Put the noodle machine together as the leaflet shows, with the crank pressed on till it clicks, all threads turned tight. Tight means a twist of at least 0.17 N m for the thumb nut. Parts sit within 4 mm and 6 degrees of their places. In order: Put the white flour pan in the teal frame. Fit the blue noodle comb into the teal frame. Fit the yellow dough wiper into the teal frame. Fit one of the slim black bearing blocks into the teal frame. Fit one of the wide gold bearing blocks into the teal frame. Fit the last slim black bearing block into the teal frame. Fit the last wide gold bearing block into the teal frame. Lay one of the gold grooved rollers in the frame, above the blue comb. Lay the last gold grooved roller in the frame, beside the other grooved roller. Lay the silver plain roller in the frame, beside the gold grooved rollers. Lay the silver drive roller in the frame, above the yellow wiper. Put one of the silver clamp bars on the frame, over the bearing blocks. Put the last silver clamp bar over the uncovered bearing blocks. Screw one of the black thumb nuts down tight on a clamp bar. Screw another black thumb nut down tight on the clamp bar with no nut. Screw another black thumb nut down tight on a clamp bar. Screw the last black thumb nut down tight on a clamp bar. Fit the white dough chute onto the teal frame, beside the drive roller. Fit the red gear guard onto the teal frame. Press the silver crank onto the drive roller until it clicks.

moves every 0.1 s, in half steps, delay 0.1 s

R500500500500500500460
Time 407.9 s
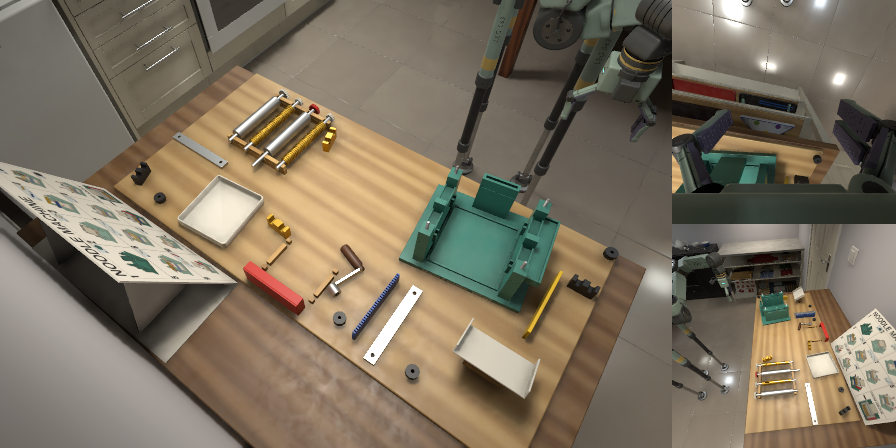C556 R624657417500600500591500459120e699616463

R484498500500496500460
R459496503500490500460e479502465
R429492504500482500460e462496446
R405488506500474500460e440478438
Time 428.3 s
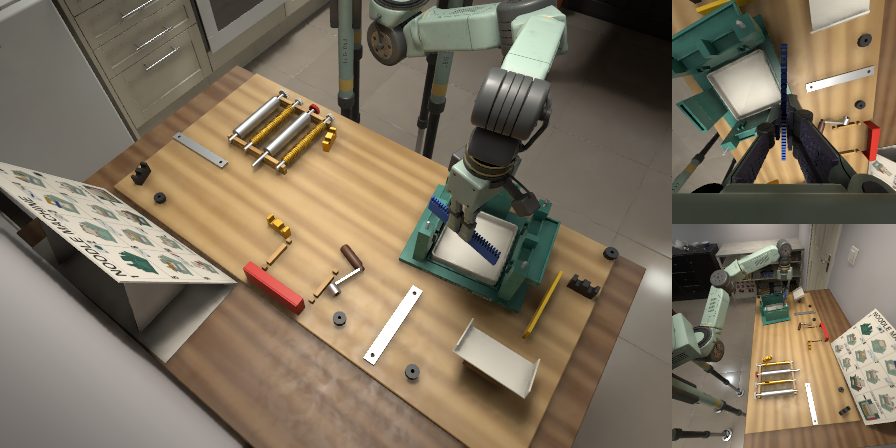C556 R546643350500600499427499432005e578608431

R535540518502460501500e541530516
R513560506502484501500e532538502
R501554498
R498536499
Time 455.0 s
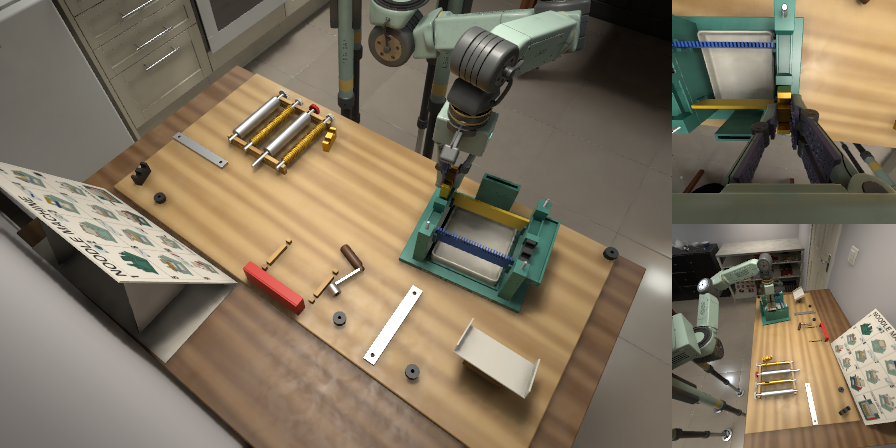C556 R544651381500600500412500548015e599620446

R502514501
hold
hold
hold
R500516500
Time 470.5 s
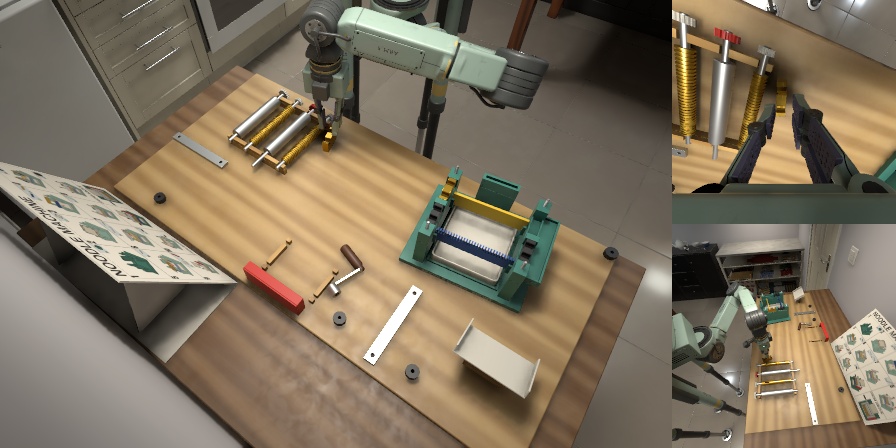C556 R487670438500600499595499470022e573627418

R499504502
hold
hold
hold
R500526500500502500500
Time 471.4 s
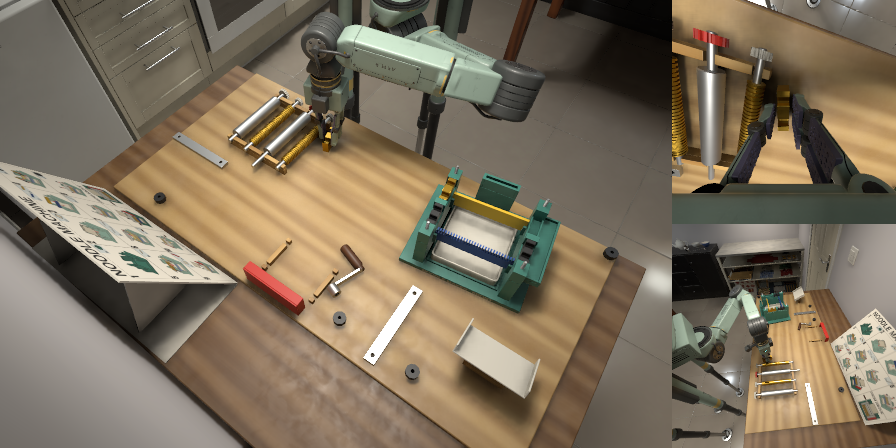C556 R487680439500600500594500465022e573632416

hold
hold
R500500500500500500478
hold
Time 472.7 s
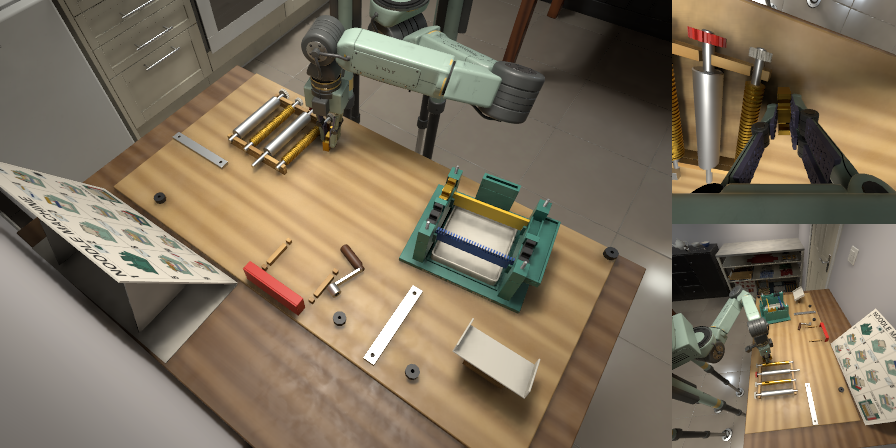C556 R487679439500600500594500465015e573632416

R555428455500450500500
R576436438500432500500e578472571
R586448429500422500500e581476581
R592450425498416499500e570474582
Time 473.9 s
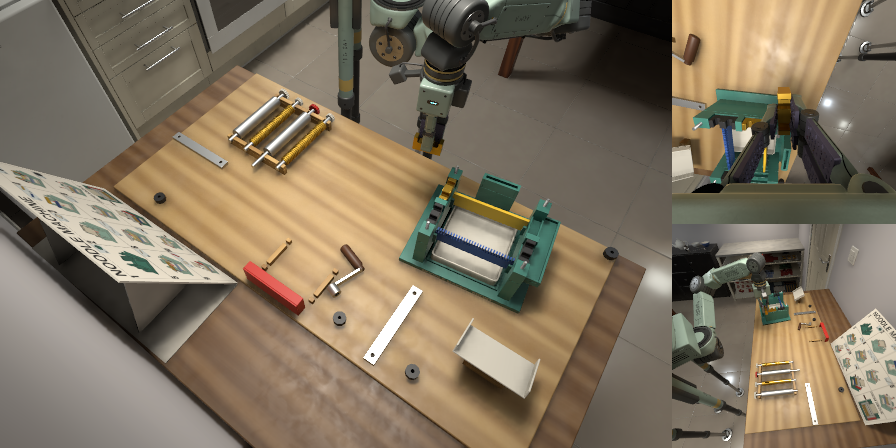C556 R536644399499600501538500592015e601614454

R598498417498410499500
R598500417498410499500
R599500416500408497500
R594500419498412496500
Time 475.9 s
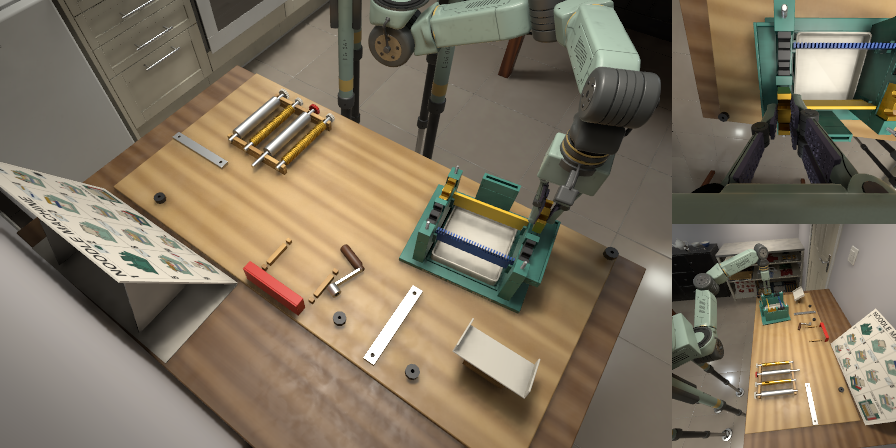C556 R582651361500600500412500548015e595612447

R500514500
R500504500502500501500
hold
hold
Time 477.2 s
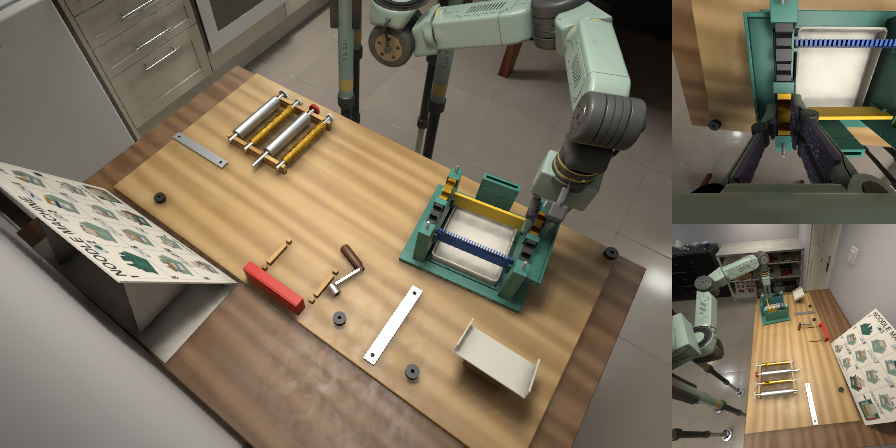C556 R582660361498600501412498548015e598616448

hold
hold
hold
hold
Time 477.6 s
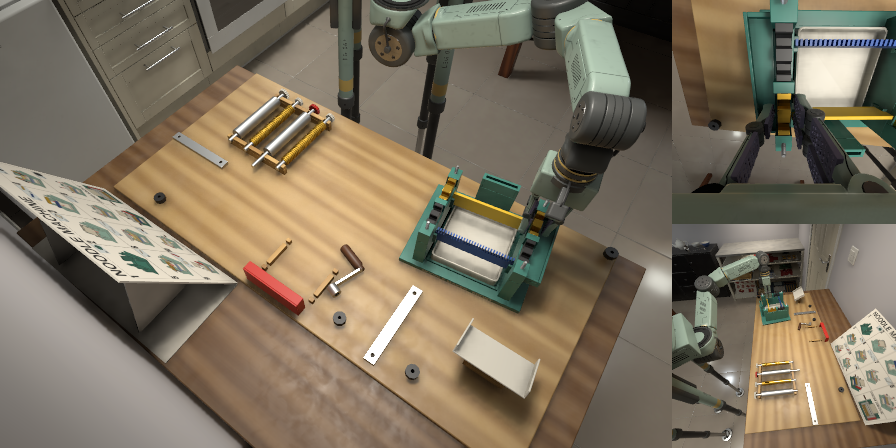C556 R582660361498600501412498548025e598616448

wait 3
R500476500
R499450502500500500511
R484434510
R465436523500502500500
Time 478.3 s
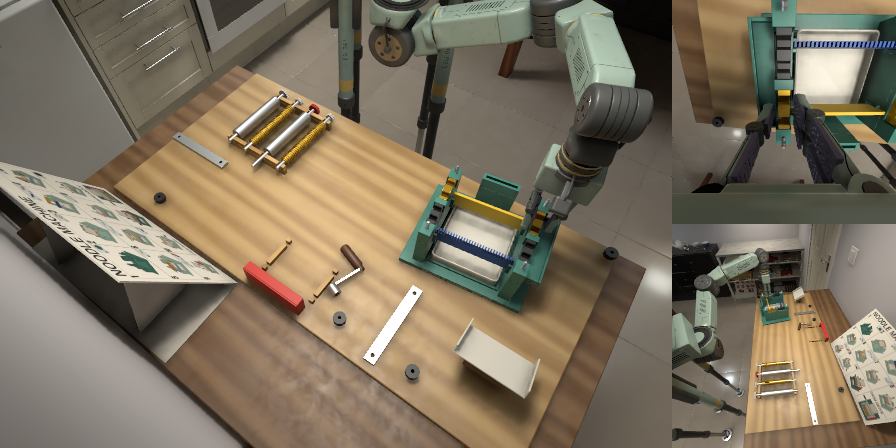C556 R582655361498600501412498548026e596614447

R436460544
R411486562500502500500e517498529
R399500570500504500500e518504525
R395502572500504500500e516510515
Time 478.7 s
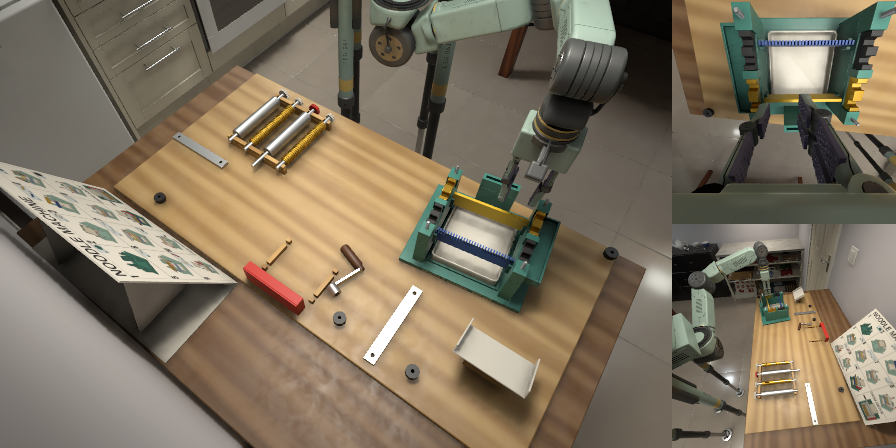C556 R569645370499600500413499549036e596609452

R398500569502504501500e510514503
R398502569502504501500e502502501
R396506570502504501500
R396508570502504501500e493500487
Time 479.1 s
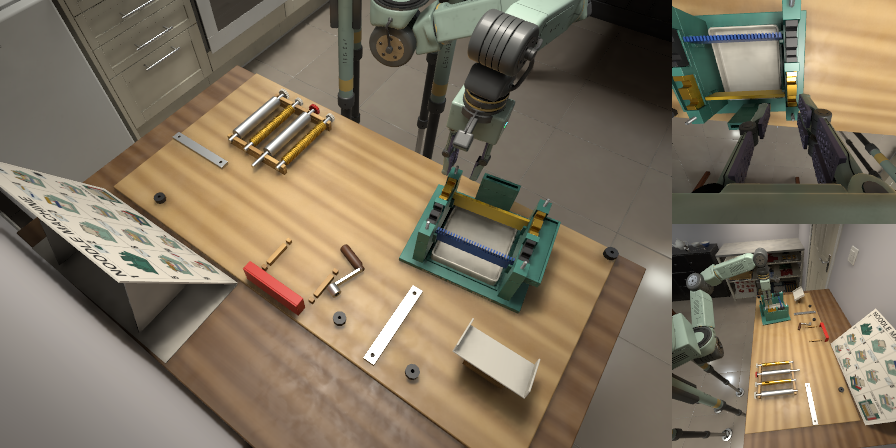C556 R546646385499600500415500552036e598610455

R399520570502504501500e493516471
R402532567502504501500e488510470
R399536567502504501500e483518455
R399536567502504501500e474516446
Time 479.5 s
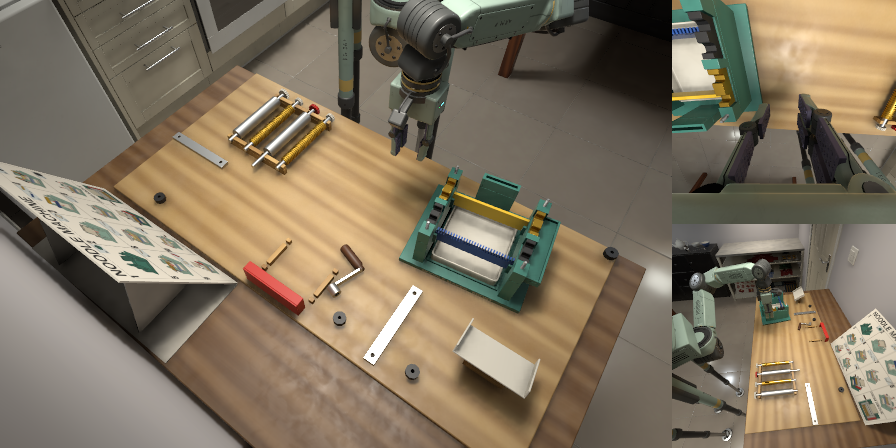C556 R525650400500600500416500555036e596610451

R400538569502504501500e465514441
R402538567e455514435
R402536567502504501500e444514429
R402536567e432516425
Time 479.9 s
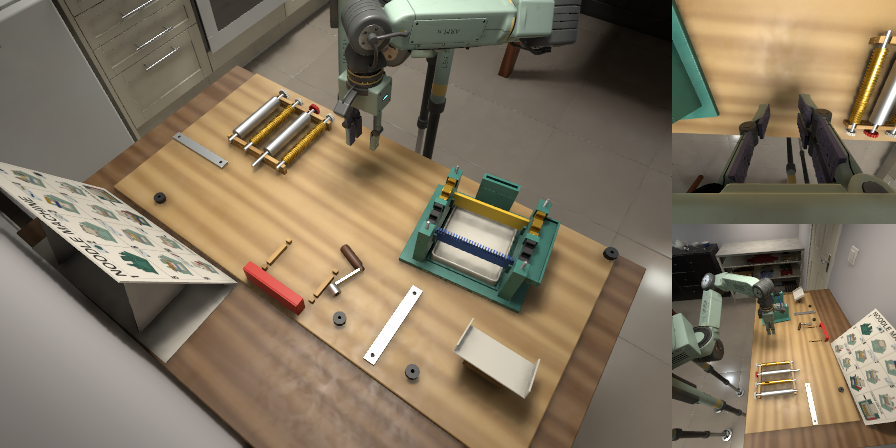C556 R503658415500600500417501556036e589613438

R403536565502504501500e421514426
R410534561e415516431
R422530552499502502500e420518440
R435526545500504503500e425528447
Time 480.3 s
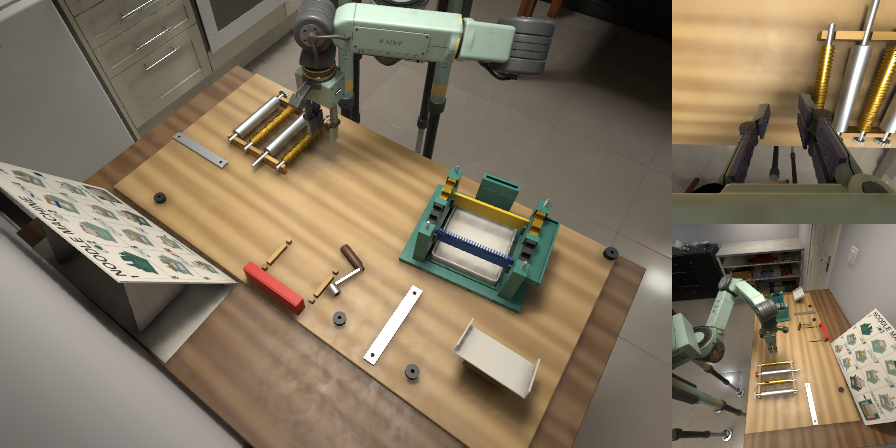C556 R483665428501600500419501559036e572615422

R455522530e447524464
R475518515e470512483
R489510507
hold
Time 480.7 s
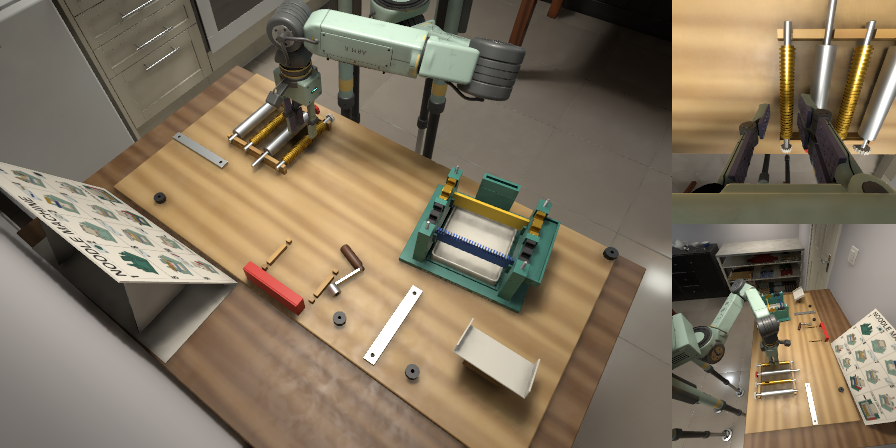C556 R472670435500600500420500560036e560619414

R500500500500500500500
hold
hold
R500524500500498500500
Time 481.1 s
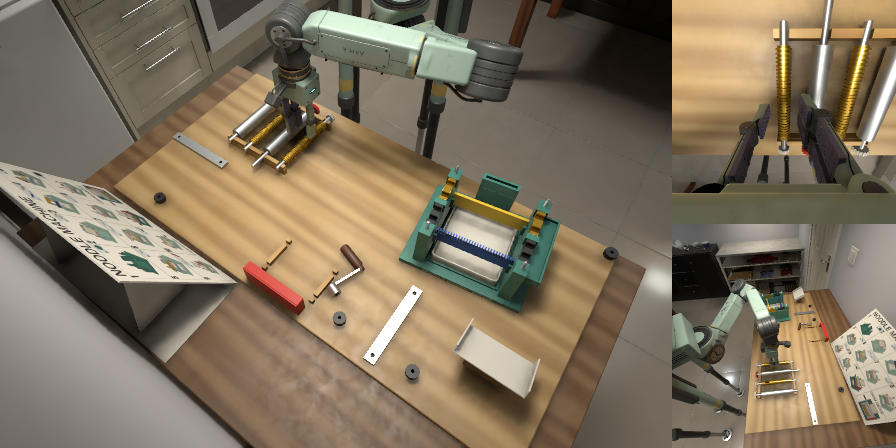C556 R472671436500600500420500560036e559619414

R500546500
R500546500
R500530500
R500516500
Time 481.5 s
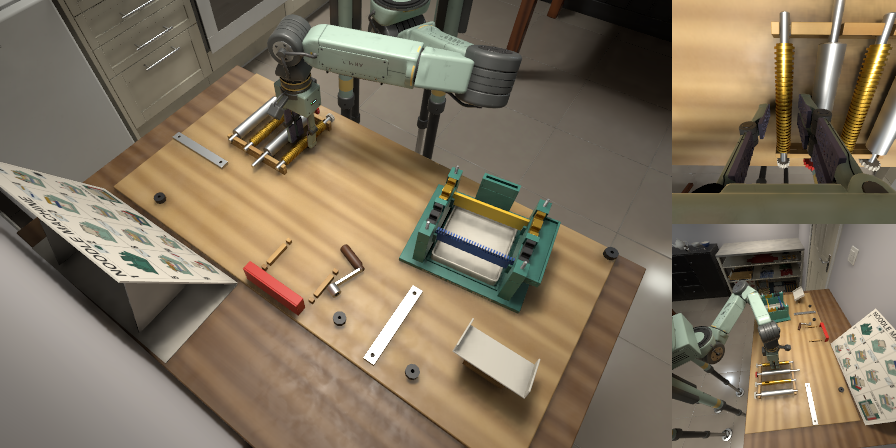C556 R472678436500600500420500559036e559621413

hold
hold
R500498500500500500464
hold
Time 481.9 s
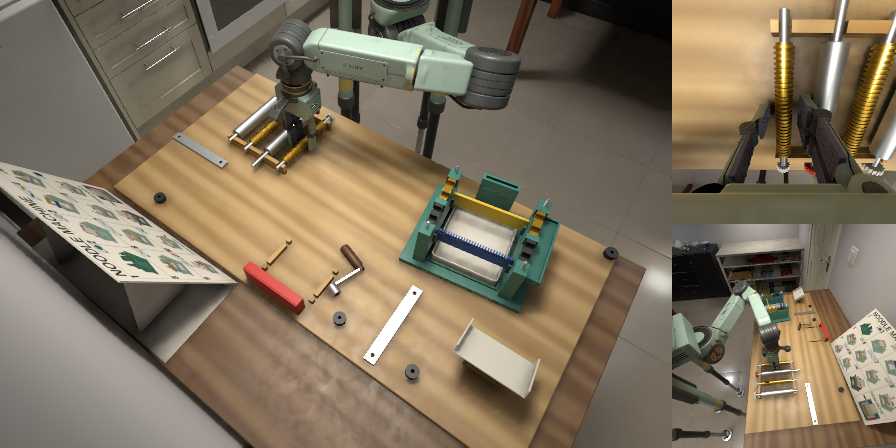C556 R472680436500600500420500559036e559622413

R500500500
hold
hold
hold
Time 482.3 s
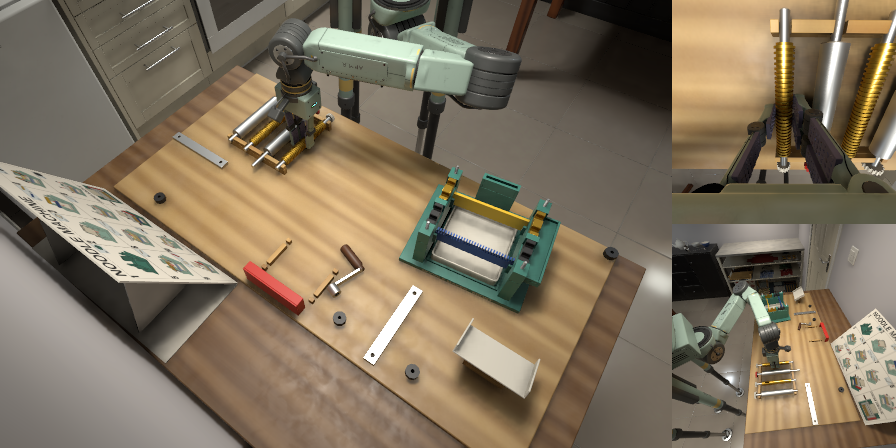C556 R472680436500600500420500559022e559622413

hold
hold
R501476498
R506452492500502500500
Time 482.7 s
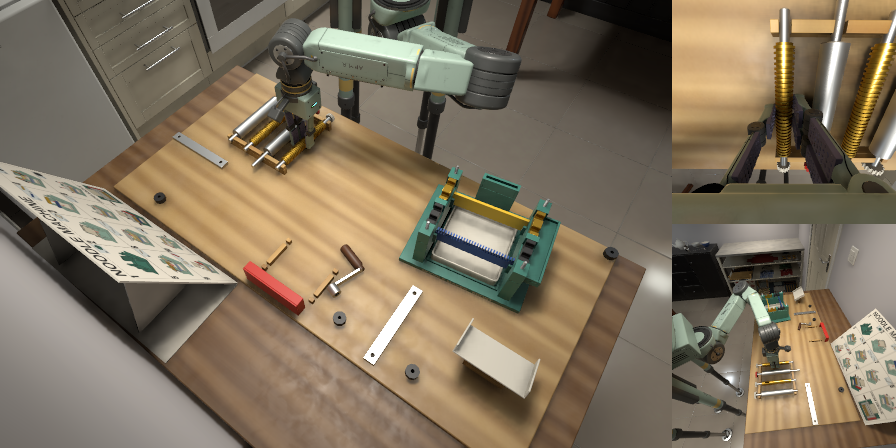C556 R472679436500600500420500560022e559622413

R530438470500514500500
R553432448500526500500
R571438432500534500500
R577446424500540500500e572514535
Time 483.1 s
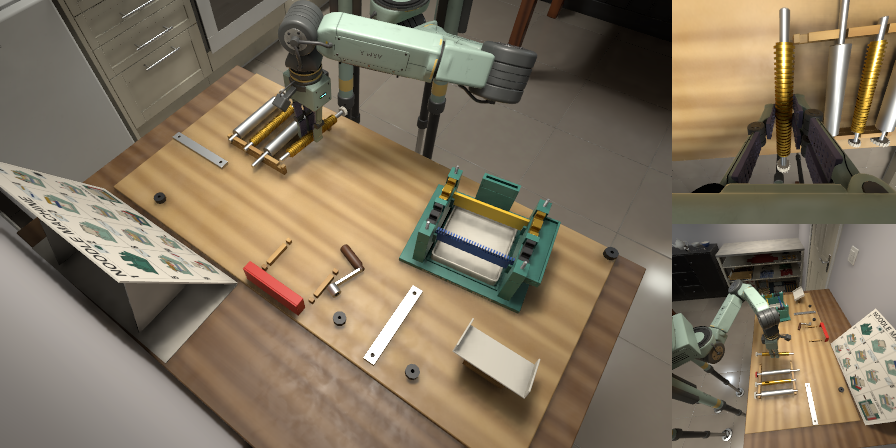C556 R480666428499600500428499570021e566622416

R580452421498540499500e569486551
R581452419500540497500e559480551
R581452419498540499500e549480548
R581452419498542499500e540476546
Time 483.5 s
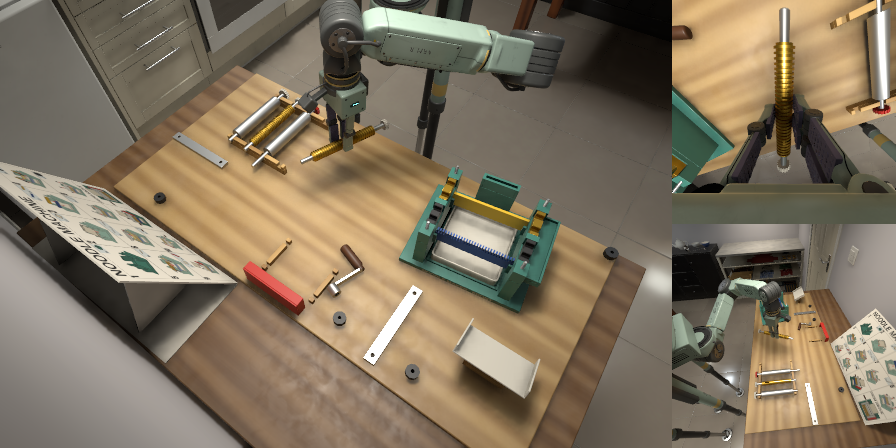C556 R495657413500600501449499586021e581622425

R581450419498542499500e530476540
R580454421498540499500e521472538
R582464418498540499500e515486525
R587476416498542499500e512488520
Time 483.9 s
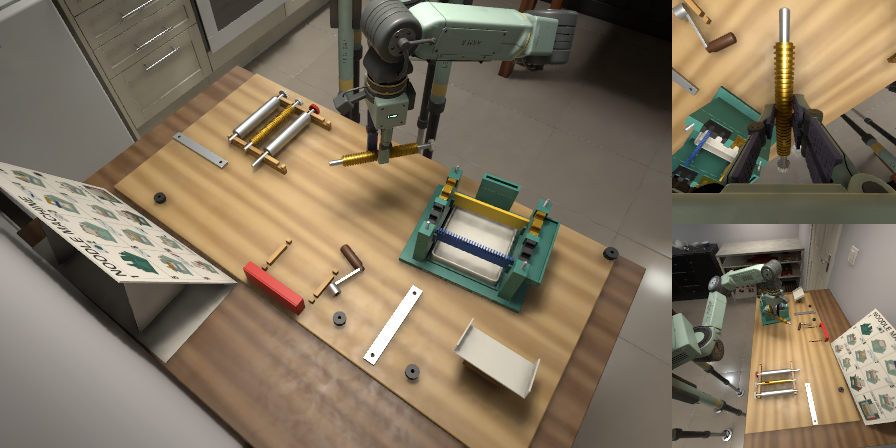C556 R515646393500600500482499598021e588618434

R586488413498544499500e508498509
R586494413498544499500e502496504
R588498411498544499500e496496499
R588498411498544499500e490502490
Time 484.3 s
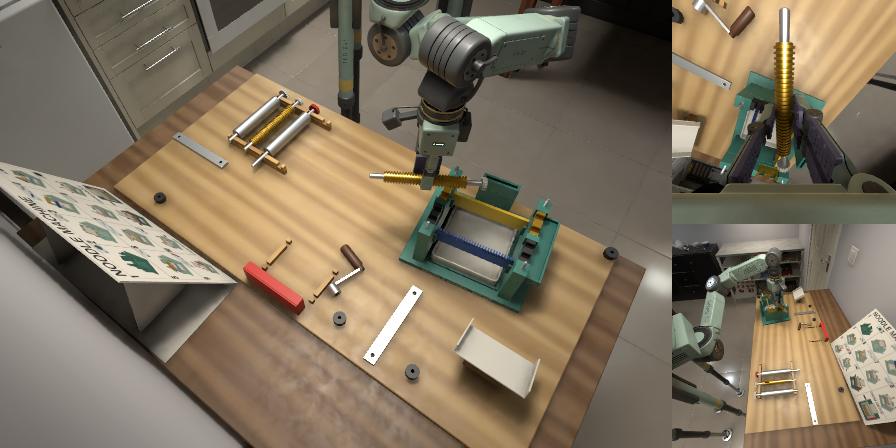C556 R532644377499600501511499599021e590617437

R585498414498542499500
R577502421497538497500
R554522443497528497500e491510485
R528540469498516499500e501504498
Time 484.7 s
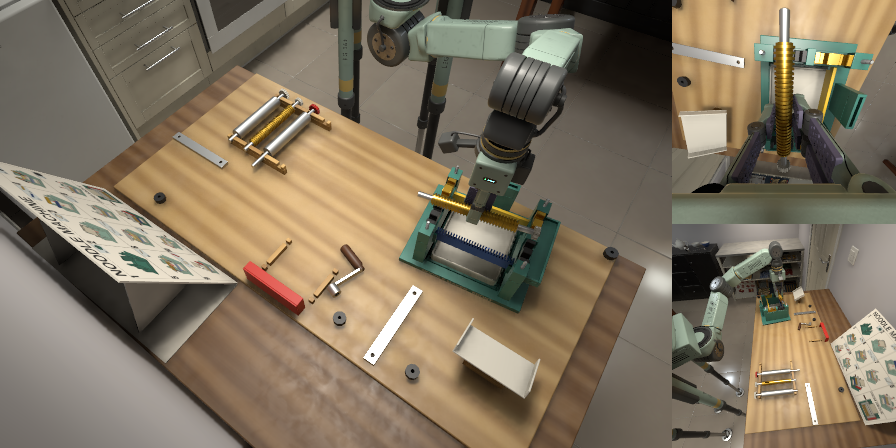C556 R552645357499600501544500590021e587619433

R511542486498508499500e508502506
R504534495
R500518500
R500504500
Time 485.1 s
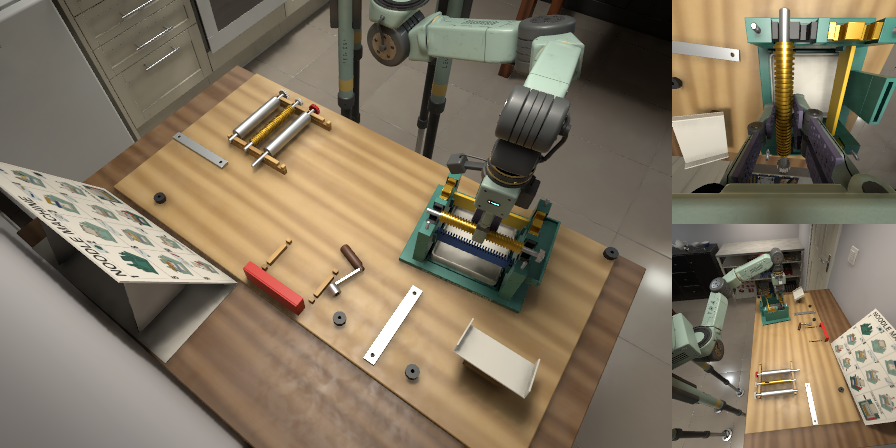C556 R555653354500600500548500588021e589620433

hold
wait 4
R500506500
R500516500
R500520500
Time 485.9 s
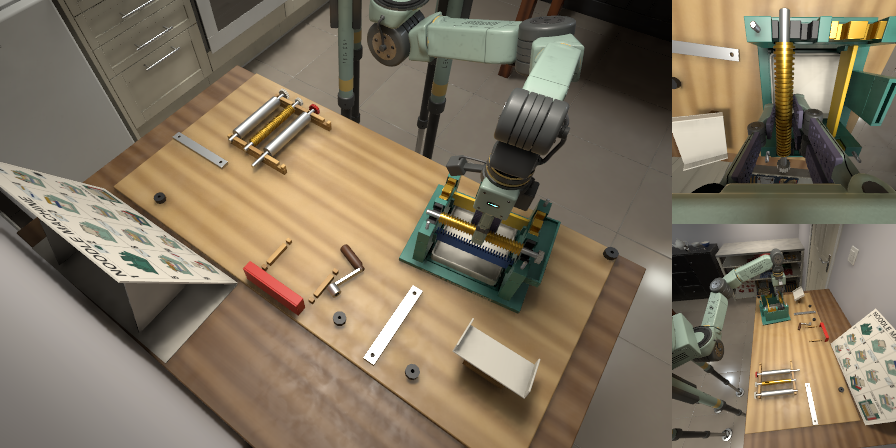C556 R554654354500600500548500588021e589621433

R499516502
R499508502
hold
R500498500
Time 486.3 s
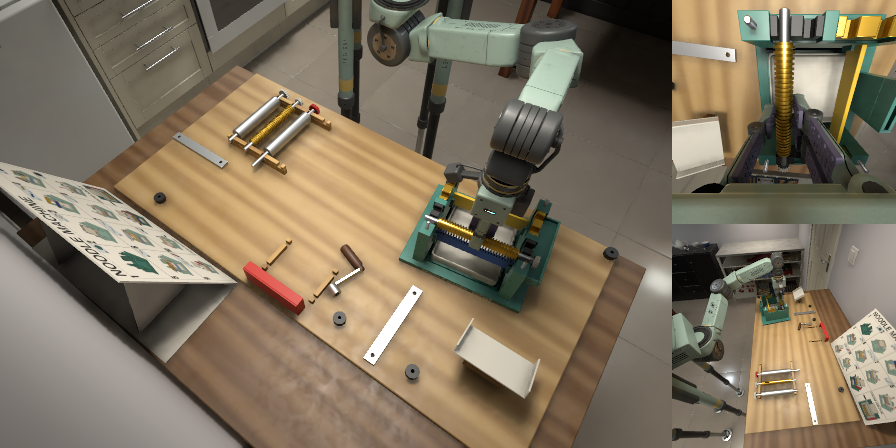C556 R554658354500600500548500588022e590623433

hold
R500500500500498500510
R500500500500498500504
hold
hold
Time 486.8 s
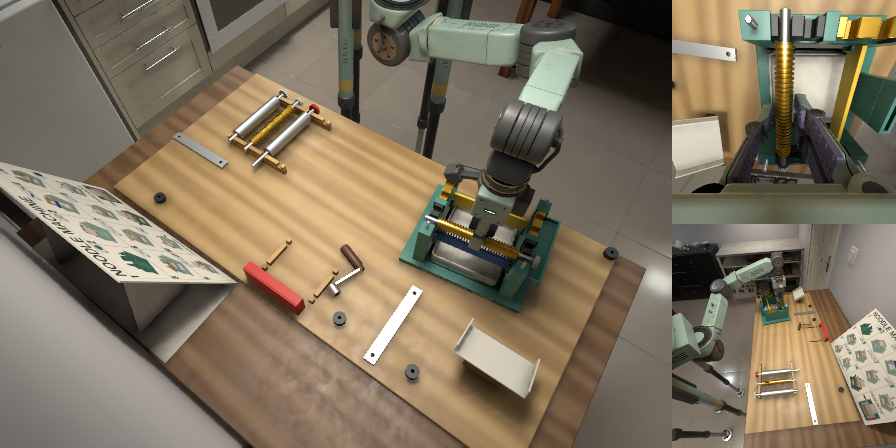C556 R554658354500600500548500588026e590623433

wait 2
R497476503
R491452508500498500510
R468442530500488500500
R444450553500476500500
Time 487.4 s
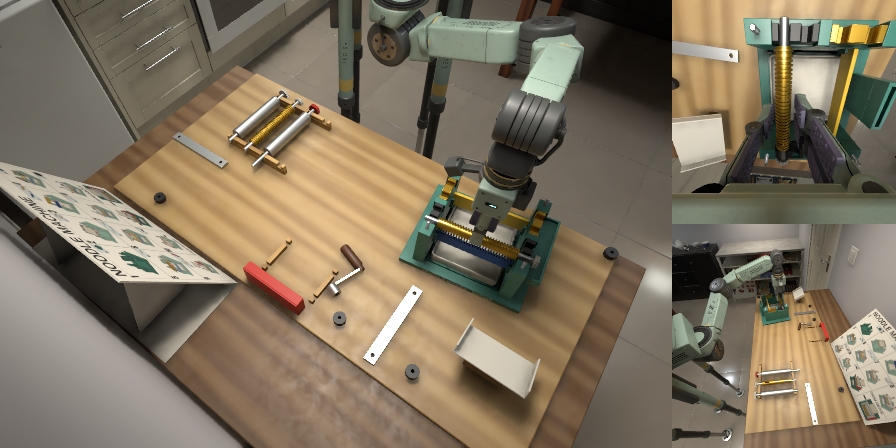C556 R554653355500600500547500588027e589620433

R425470570500470500500
R413490581500466500500
R409504586500464500500
R409510586502462501500
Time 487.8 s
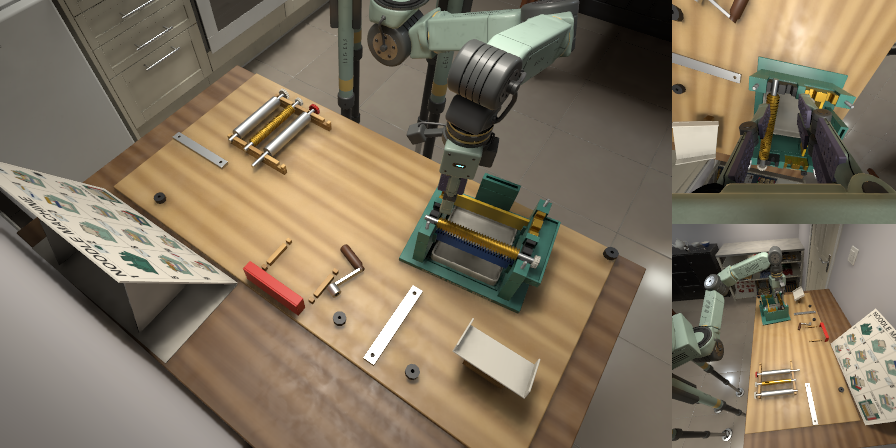C556 R541646367500600499531500595036e589614438

R409518586502462501500
R411524585502464501500e494494498
R409526586502464501500e490508481
R412528583502464501500e484514472
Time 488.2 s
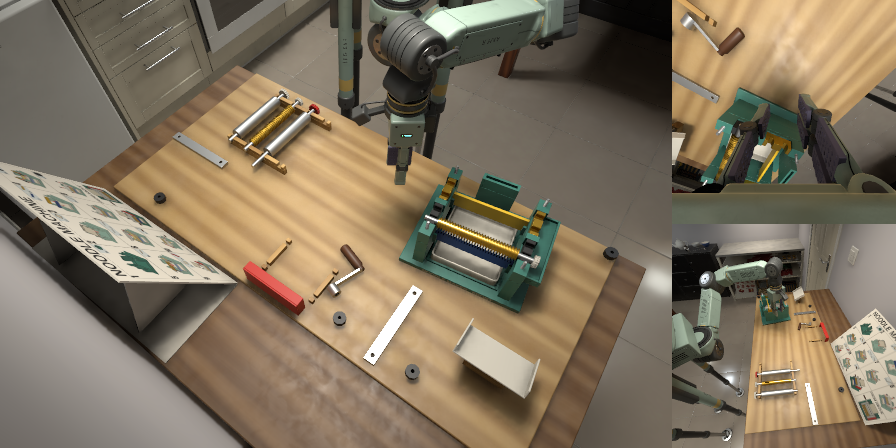C556 R519649388501600499500501600036e589610440

R411528585502464501500e474506469
R411528585502464501500e466510459
R408528585500464503500e456516449
R408528585500464503500e446518443
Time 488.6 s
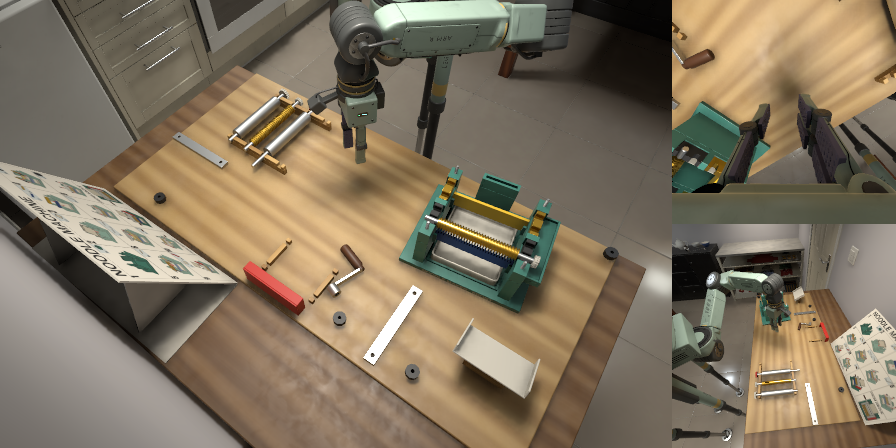C556 R500655406501600499474501596036e583611433

R411526585502464501500e434516441
R409526586503464503500e422510444
R410526582502464501500e412508447
R413528581502466501500e399514446
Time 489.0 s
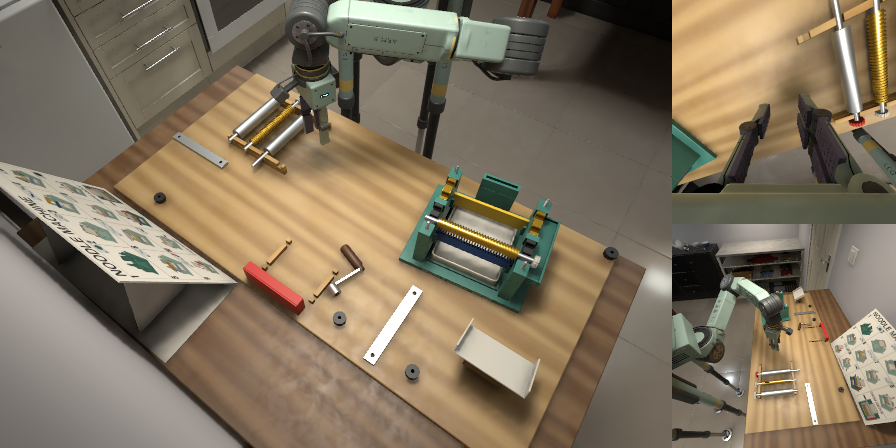C556 R480661424501600500449501586036e569614421

R413526581500466503500e391520450
R419524578500466503500e391518460
R429522568500470503500e402510475
R443518551502478501500e417516482
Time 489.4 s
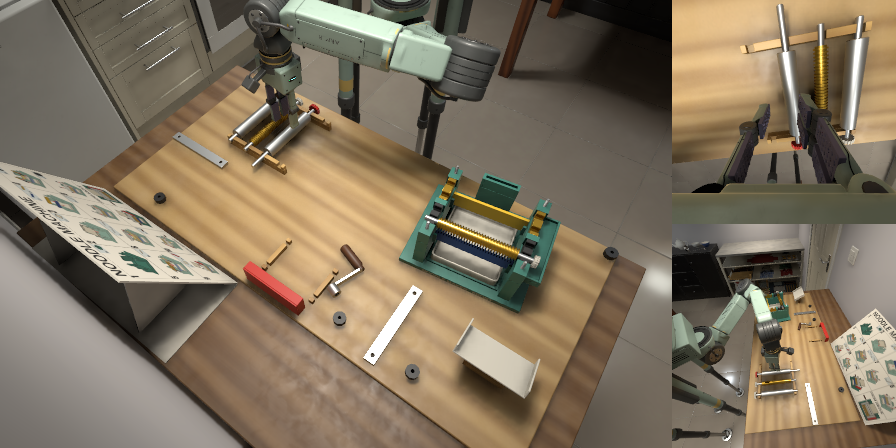C556 R461666442501600500428501570036e545616411

R460518537502484501500e440516488
R477516522502490501500e468508495
R491510508
hold
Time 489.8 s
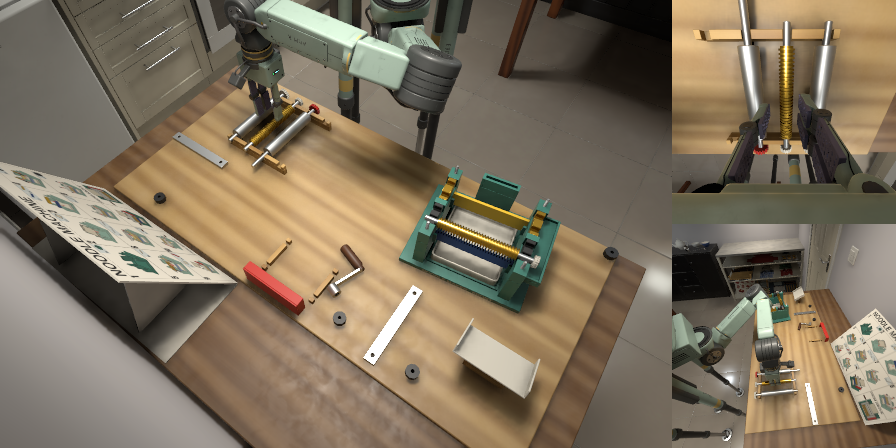C556 R452670451501600500420500560036e531618409

hold
hold
hold
R500524500
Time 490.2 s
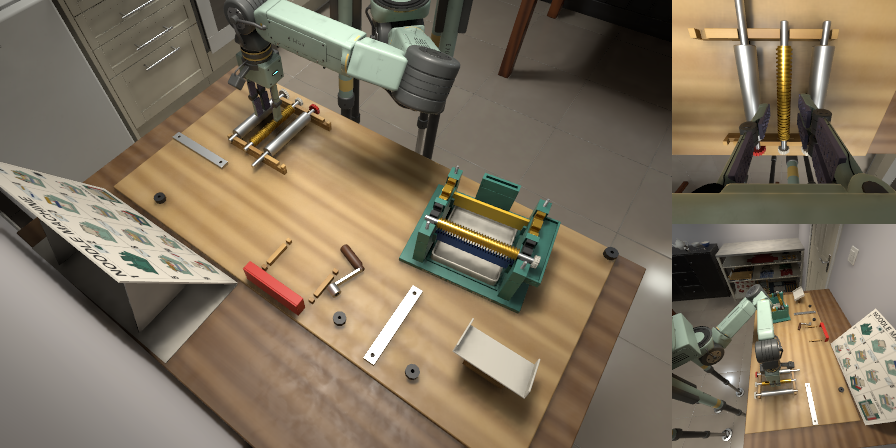C556 R452671451500600500420500560036e531618409

R500546500
R500546500
R500530500
R500516500
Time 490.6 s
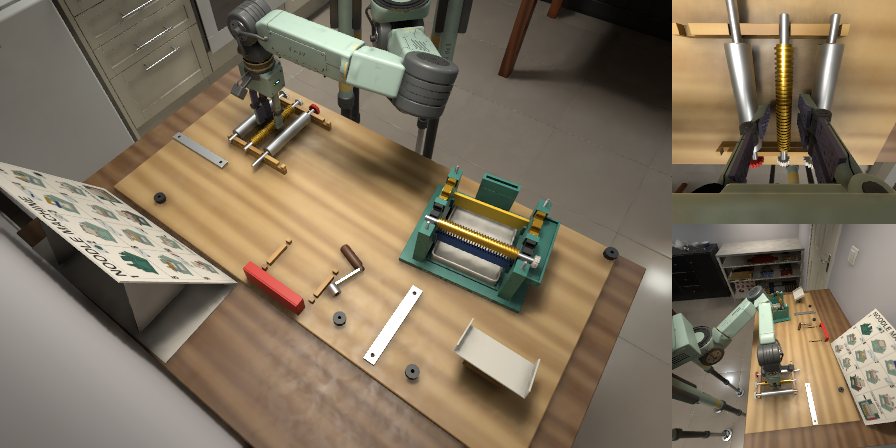C556 R452678451500600500420500560036e531621408

hold
hold
R500498500500500500464
hold
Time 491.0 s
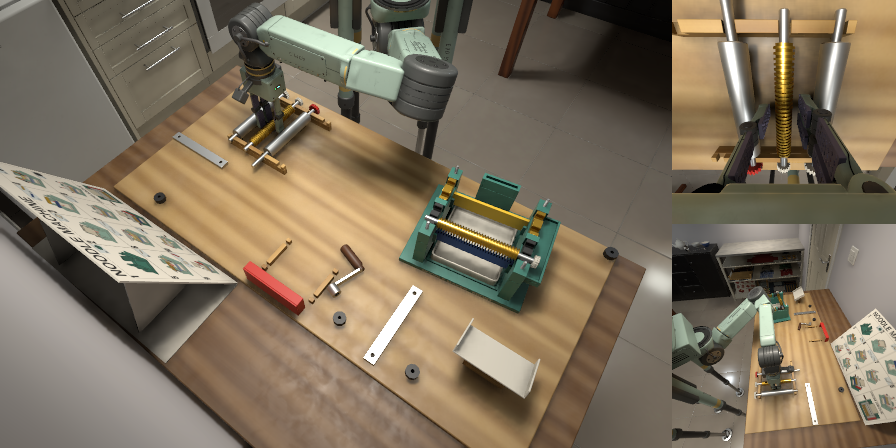C556 R452680451500600500420500560036e531622407

hold
hold
hold
hold
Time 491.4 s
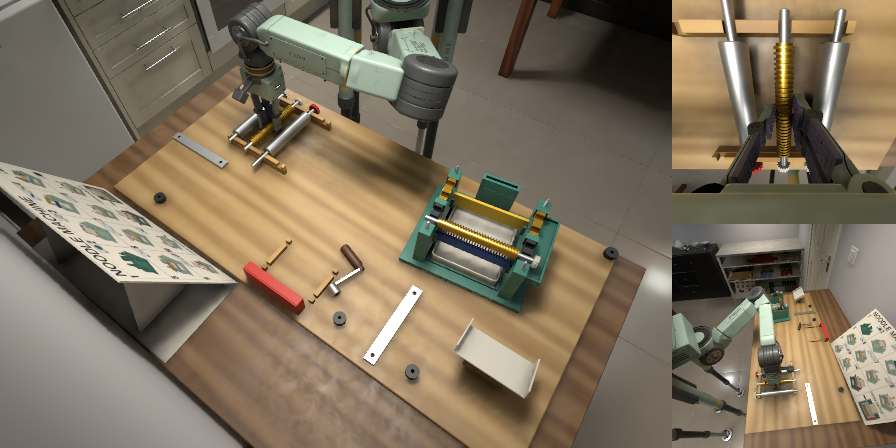C556 R452680451500600500420500560022e531622407

hold
hold
R501474498
R505448494499502502500
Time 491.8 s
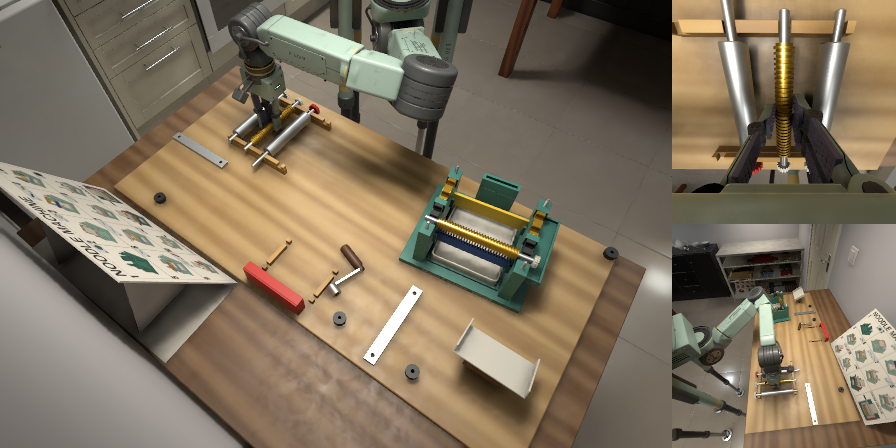C556 R452680451500600500420500560022e531622407

R529434474496510502500
R558432451493522502500e573504505
R581440432492530504500e599526505
R590454424490534502500e616520519
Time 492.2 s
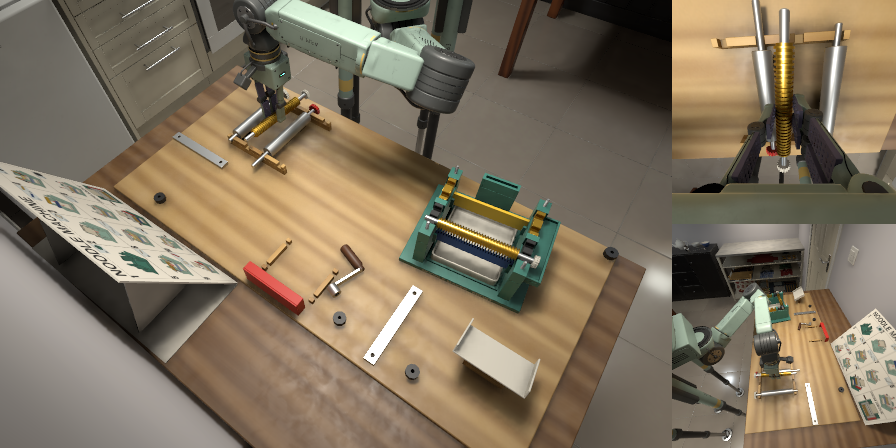C556 R458667445498600497425500566021e540620409

R597458419489538501500e623510536
R596458420487538500500e623498551
R598458417487538500500e623490567
R598458417487536500500e615488578
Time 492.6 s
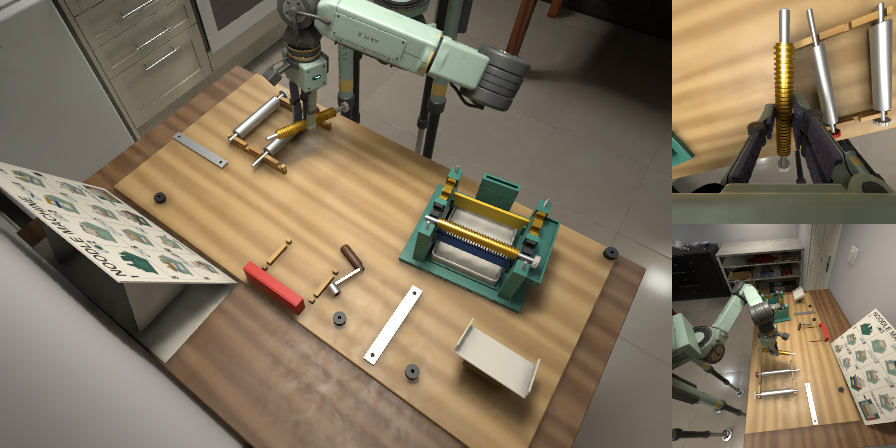C556 R478658428494599491446505584021e566623416

R597456419486536499500e602490580
R598456417486538499500e588498576
R595458418486536499500e572498574
R595458418484534497500e560492575
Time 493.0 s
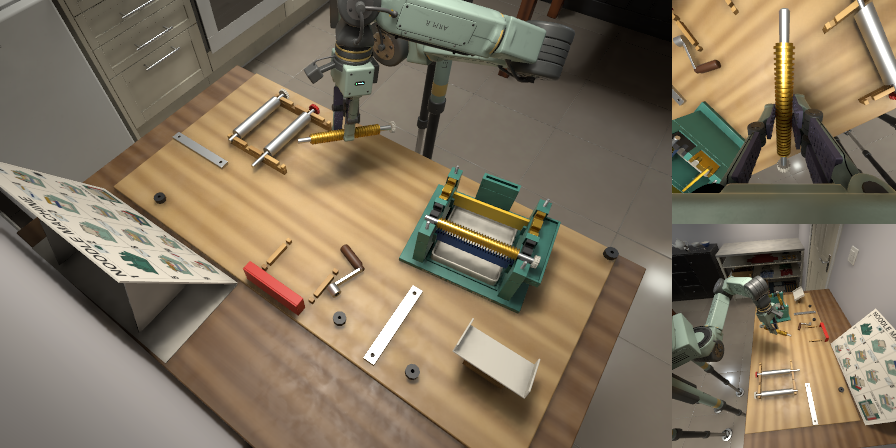C556 R500649410490598483471513595021e589622432

R597460416484536497500e549500563
R595466418484536497500e540506553
R597482416484536495500e534516543
R602496413482538493500e532534531
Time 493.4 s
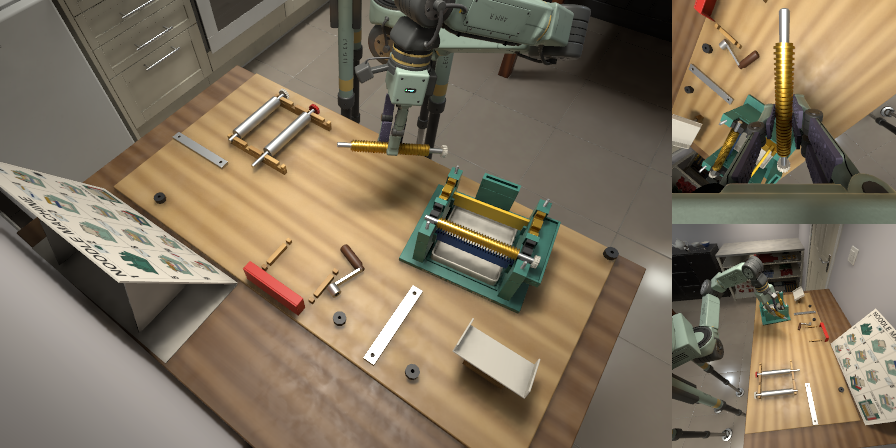C556 R520641393486596476497524597021e600623446

R599506416482536493500e527528530
R598508415482536493500e523524526
R597508416481534492500e516530513
R594514419481532492500
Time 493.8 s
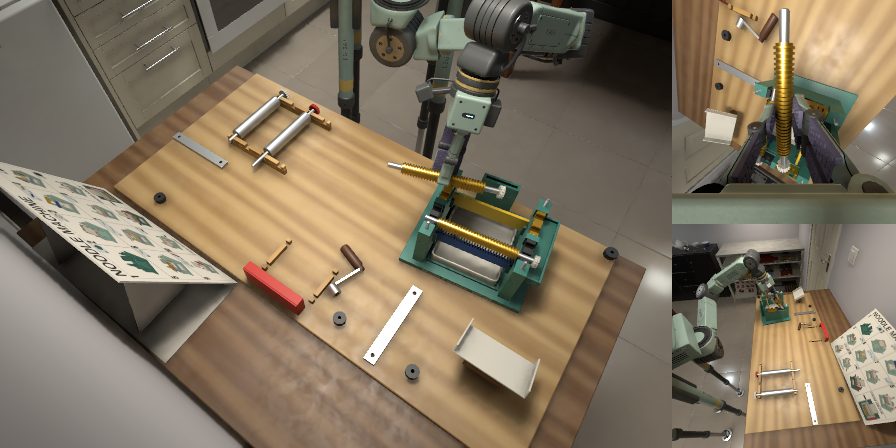C556 R542641374482593469525535590021e606629452

R566532441487524494500
R536548465491514495500
R515550484494506498500
R504538495
